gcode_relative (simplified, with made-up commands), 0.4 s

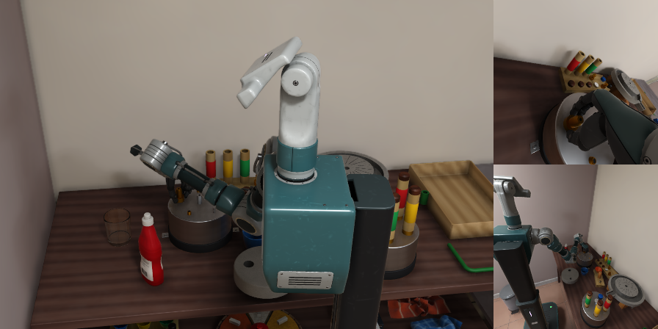R 358 -591 952, 0 0 -100, -56 -83 0, 25, tips 13 25 124, 23 65 125, 6 63 124, -10 42 56, -22 42 51. Base. Camera 128 1001 2010, 1 -86 -51, -100 -2 1

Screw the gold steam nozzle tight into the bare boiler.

G91 G1 X0.4 Y-1.2 Z-0.4 A0.3 B0.0 C20.6 S33.5
M100 (thumb) 0.5 -6.2 0.2
M100 (index) 0.2 5.6 0.0
M100 (middle) 0.0 7.4 0.1
M100 (ring) 0.1 -0.8 1.0
M100 (little) -0.4 0.5 1.1
